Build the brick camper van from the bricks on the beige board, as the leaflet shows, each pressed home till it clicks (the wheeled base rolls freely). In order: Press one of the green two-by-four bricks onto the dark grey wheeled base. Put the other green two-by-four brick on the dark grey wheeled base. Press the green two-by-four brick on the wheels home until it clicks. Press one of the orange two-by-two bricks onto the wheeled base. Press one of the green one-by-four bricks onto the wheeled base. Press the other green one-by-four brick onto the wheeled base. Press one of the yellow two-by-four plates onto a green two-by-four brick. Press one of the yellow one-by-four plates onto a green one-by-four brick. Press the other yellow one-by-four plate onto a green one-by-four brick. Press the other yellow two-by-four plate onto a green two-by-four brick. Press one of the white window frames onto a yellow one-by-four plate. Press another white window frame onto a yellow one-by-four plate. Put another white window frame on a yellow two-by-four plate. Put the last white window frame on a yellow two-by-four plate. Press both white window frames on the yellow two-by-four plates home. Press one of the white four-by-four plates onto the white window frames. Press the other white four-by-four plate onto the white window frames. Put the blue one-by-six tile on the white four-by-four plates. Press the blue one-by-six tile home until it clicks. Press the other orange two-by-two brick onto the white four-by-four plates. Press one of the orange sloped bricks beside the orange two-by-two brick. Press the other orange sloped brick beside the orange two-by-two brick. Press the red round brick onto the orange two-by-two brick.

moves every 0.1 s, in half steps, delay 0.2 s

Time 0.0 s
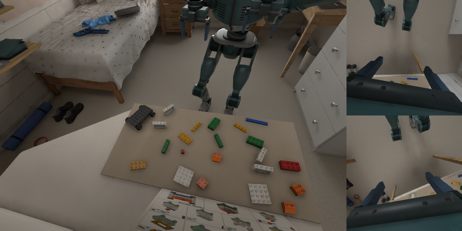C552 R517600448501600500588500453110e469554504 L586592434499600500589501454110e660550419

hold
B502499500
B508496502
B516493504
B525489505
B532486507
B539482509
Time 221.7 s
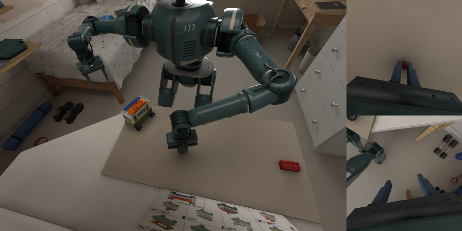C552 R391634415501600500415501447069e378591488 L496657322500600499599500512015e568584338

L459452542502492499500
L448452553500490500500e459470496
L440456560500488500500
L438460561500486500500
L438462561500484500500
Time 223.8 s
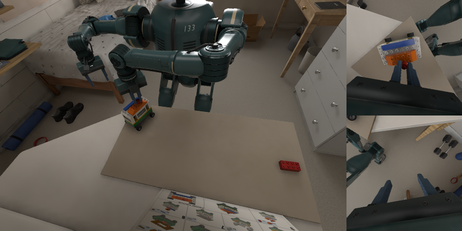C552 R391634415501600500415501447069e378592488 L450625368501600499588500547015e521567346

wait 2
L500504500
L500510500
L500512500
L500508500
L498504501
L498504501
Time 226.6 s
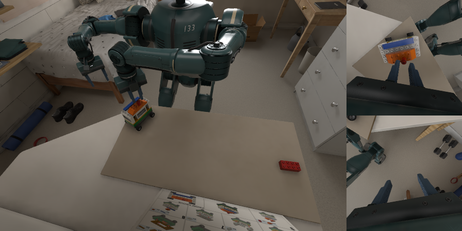C552 R391634415501600500415501447069e378592488 L451621368500600499588500547026e522566346

L547460485500500500540
L539476487502500499540
L524494493502500499540
L511504496500500500540
L503506498500500500535
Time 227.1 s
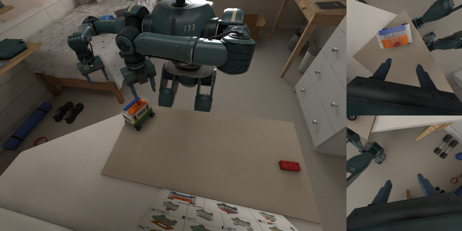C552 R391634416501600500415501447069e378592488 L462610364500600500588500547071e533559343

hold
hold
hold
hold
hold
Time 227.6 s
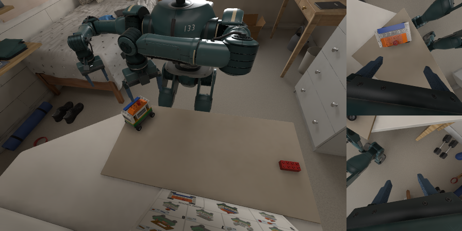C552 R391634415501600500415501447069e378592488 L463611364500600500588501547110e535560343

hold
hold
hold
hold
hold
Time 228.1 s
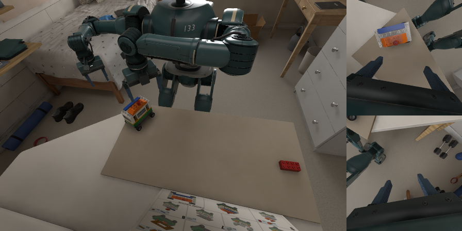C552 R391634415501600500415501447069e378592488 L463611364500600500588500547110e535560343

hold
hold
hold
hold
hold
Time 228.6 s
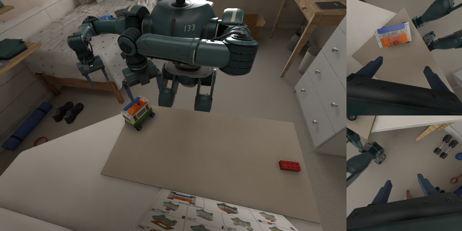C552 R391634415501600500415501447069e378592488 L463611364500600500588500547110e535560343

done
